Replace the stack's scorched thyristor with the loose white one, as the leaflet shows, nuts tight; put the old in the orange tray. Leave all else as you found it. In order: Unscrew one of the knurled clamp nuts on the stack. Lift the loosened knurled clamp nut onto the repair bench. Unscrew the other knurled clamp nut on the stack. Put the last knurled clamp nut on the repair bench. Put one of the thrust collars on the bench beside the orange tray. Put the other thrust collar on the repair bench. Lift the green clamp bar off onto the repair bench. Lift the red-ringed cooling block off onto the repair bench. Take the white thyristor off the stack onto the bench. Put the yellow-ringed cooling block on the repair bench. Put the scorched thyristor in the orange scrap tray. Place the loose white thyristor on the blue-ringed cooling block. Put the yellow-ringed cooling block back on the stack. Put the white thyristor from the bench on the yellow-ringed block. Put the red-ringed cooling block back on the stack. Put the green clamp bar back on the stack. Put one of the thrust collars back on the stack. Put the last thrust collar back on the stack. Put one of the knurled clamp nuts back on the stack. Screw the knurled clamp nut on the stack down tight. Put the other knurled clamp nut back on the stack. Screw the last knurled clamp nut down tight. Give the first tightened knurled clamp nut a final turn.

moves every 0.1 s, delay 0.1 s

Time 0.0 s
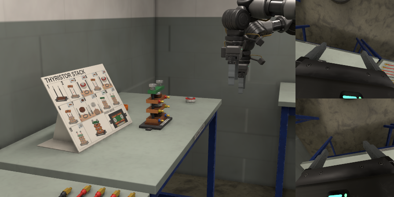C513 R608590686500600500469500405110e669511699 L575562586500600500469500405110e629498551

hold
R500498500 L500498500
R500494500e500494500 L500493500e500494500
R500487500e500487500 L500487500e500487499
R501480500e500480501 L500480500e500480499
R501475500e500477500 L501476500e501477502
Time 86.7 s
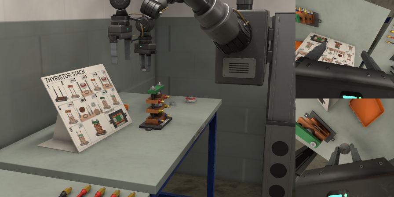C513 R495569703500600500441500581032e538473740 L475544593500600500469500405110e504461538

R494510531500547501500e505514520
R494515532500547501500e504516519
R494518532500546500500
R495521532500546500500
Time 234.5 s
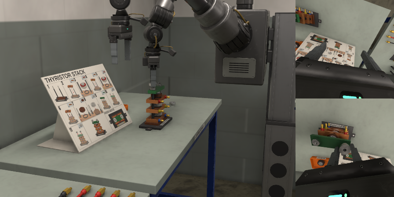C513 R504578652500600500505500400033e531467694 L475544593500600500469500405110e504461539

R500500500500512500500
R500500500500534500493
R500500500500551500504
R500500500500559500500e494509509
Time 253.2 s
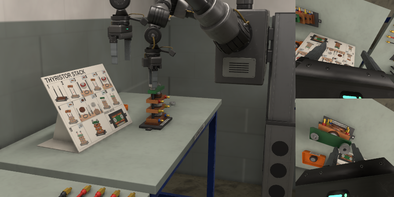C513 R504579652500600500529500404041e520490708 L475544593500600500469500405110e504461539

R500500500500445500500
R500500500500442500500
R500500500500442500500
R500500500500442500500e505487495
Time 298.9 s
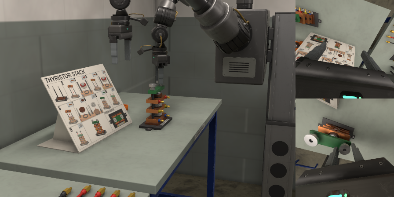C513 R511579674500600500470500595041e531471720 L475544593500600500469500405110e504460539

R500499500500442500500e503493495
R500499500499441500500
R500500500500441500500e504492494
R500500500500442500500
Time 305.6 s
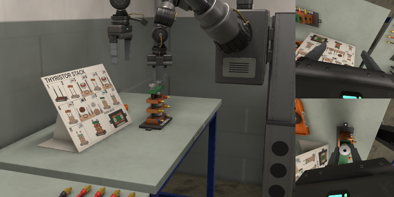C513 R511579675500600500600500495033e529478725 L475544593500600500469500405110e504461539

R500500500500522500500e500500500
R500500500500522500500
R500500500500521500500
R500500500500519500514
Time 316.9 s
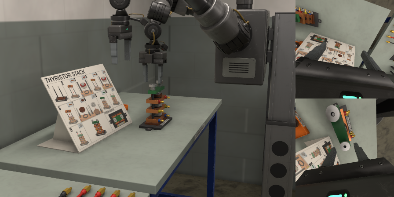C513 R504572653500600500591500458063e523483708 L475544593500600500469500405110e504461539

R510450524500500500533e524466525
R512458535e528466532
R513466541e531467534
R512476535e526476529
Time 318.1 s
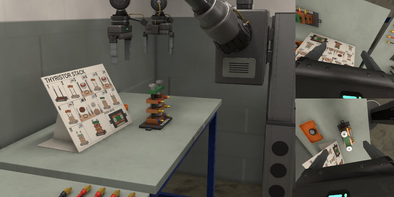C513 R510545671500600500591500458110e541460725 L475544593500600500469500405110e504461539

hold
hold
hold
hold
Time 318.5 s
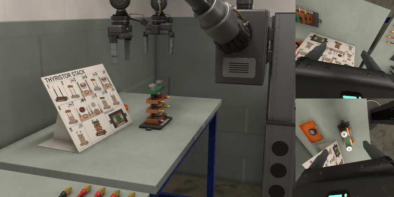C513 R510545671500600500591500458110e541460725 L475544593500600500469500405110e504461539

hold
hold
hold
hold
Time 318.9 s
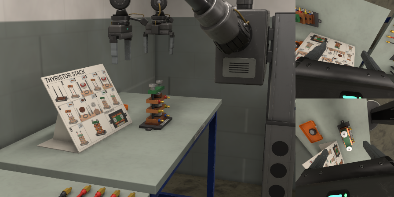C513 R510545671500600500591500458110e541460725 L475544593500600500469500405110e504461539

done
